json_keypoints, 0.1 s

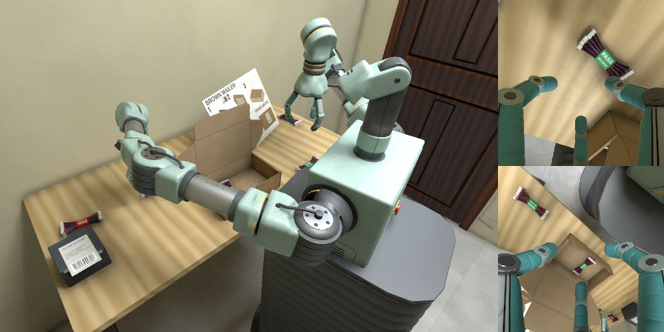R 256 -150 327, 0 0 -100, 0 100 0, 69, tips 0 -43 146, 37 21 147, -37 21 147. L 641 181 113, -3 -1 -100, 74 -68 -2, 69, tips 0 43 146, 37 -21 147, -37 -21 147. Base. Camera -79 595 773, 47 -63 -62, -80 -60 1
{"right": {"points": [255.5, -150.2, 447.4, 255.6, -194.6, 327.3, 255.6, -105.2, 327.5], "thumb": [0.0, -42.9, 146.3], "index": [36.7, 21.5, 146.6], "middle": [-36.7, 21.5, 146.6]}, "left": {"points": [644.8, 182.5, 233.4, 673.6, 150.5, 112.8, 607.8, 211.1, 114.2], "thumb": [0.0, 43.1, 146.4], "index": [37.0, -21.3, 146.7], "middle": [-36.7, -21.1, 146.6]}, "base": [0.0, 0.0, 0.000]}

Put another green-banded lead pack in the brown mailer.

{"right": {"points": [255.5, -150.8, 447.3, 255.4, -195.8, 327.2, 255.5, -105.4, 327.4], "thumb": [0.0, -42.8, 146.3], "index": [37.5, 22.0, 146.6], "middle": [-37.5, 22.0, 146.6]}, "left": {"points": [669.7, 151.1, 200.0, 710.1, 131.3, 80.0, 629.0, 170.2, 80.0], "thumb": [0.0, 43.4, 146.4], "index": [37.0, -21.1, 146.7], "middle": [-37.0, -21.4, 146.7]}, "base": [0.1, 0.0, 0.000]}
